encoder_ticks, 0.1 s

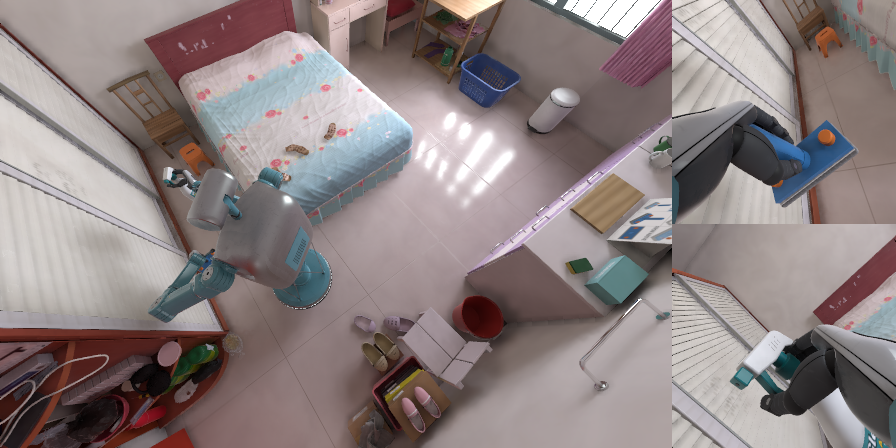R joints 27 -7 -19 117 -39 -49 112, 616 -122 1092, 88 47 0, 47 -88 9, 41, tips 15 11 124, 20 71 125, 4 64 125. L joints 74 43 -110 108 16 -54 88, 471 160 717, 0 0 -100, -98 20 0, 21, tips 16 -26 124, 22 -63 125, 4 -62 125. Torso joints 266. Base. Camera -464 262 2123, 17 -37 -91, -94 -33 -4
2352,1968,1835,3382,1603,1490,3317,41,15,11,124,20,71,125,4,64,125,2890,2532,801,3273,2226,1435,3049,21,16,-26,124,22,-63,125,4,-62,125,266,0,0,2048

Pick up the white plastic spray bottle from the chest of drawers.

2407,1926,1783,3286,1404,1417,3442,26,17,19,124,21,65,124,4,64,126,2817,2484,799,3202,2147,1443,3099,6,19,-59,111,20,-45,118,5,-48,118,266,0,0,2048
